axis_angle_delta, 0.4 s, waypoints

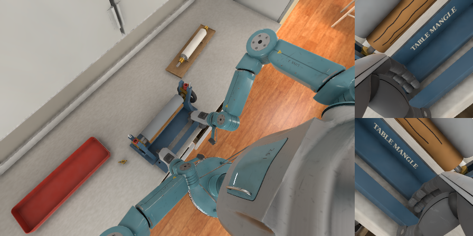R 373 -94 25, 2 -1 -100, 100 -1 2, 38, tips 15 20 124, 21 73 125, 4 73 126. L 376 118 25, 2 -1 -100, -100 2 -2, 40, tips 15 -20 125, 21 -73 125, 5 -76 125. Base. Camera 289 176 801, 21 -29 -93, -79 -61 1

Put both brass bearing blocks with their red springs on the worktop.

right position: 0.3 -0.6 11.5; rotation: 0.00 0.01 1.00 24.1; gripper: 3.8; thumb: 0.0 -0.1 0.0; index: 0.0 0.0 0.0; middle: 0.0 0.0 0.0
left position: 0.3 0.7 11.3; rotation: 0.01 0.01 -1.00 24.3; gripper: 3.8; thumb: 0.0 -0.1 0.0; index: 0.0 0.0 0.0; middle: 0.0 0.2 0.0
base: 0.0 0.0 0.0
